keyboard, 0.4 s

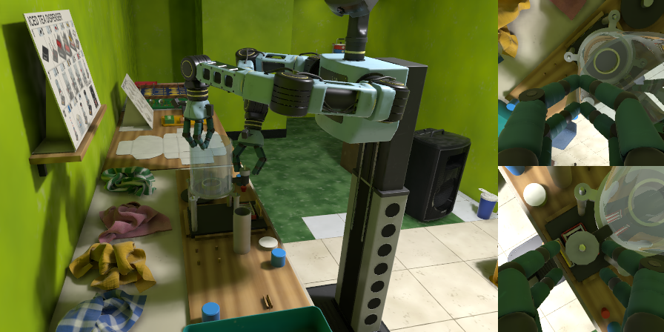R 4 512 1145, -12 92 -36, -95 0 30, 45, tips 19 -30 131, 19 31 131, -19 31 131, -19 -31 131. L -140 385 1045, 0 100 -1, 47 1 88, 0, tips 19 4 131, 19 -7 131, -19 -7 131, -19 5 131. Base. Camera 1484, 1 40 92, 100 -2 0

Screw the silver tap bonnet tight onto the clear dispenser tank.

R> x23 thumb 0 13 0 index 0 -13 0 middle 0 -12 0 ring 0 13 0 L> middle 0 -2 0 ring 0 1 0
